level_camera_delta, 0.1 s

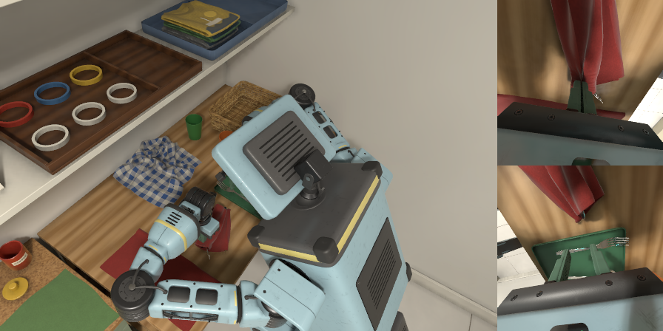R 29 976 764, 0 100 0, -83 0 56, 37. L -86 1022 586, 1 100 -1, 83 -1 -56, 2. Base. Camera 1867, 5 74 67, 100 -7 0

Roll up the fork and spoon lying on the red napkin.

R498500499500499499500 L500499500500500500503
